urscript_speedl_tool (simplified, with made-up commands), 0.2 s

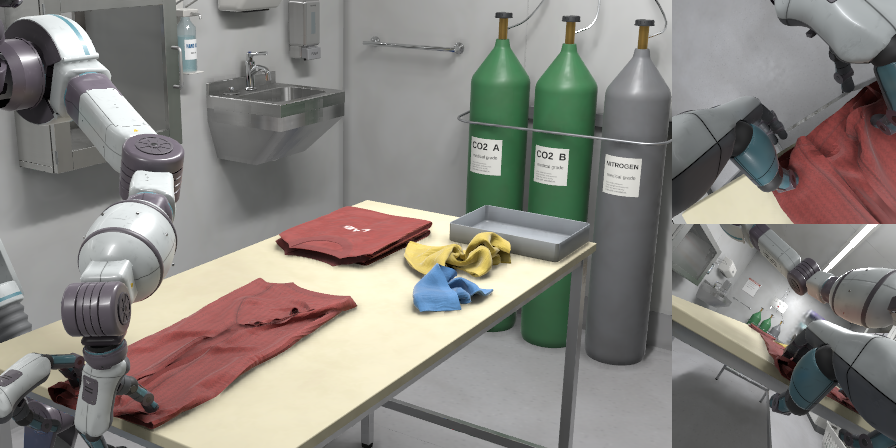R -465 770 1476, 42 71 57, 41 -71 58, 60, tips 21 18 153, 30 98 154, 6 98 154. L -325 772 1388, 42 71 57, 42 -71 57, 62, tips 21 -16 153, 30 -98 154, 6 -98 154. Base. Camera 764, 0 29 96, 100 0 0

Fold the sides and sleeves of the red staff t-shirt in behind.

right: speedl(in_tool([0.000, 0.000, 0.000, 0.00, 0.00, 0.00]), a=5)
right: rq_move(126)
right: set_thumb([0.000, 0.000, 0.000])
right: set_index([0.000, 0.000, 0.000])
right: set_middle([0.000, 0.000, 0.000])
left: speedl(in_tool([0.002, -0.005, -0.003, 0.00, 0.00, 0.00]), a=5)
left: rq_move(127)
left: set_thumb([0.000, 0.000, 0.000])
left: set_index([0.000, 0.000, 0.000])
left: set_middle([0.000, 0.000, 0.000])
set_base([0.000, 0.000, 0.00])
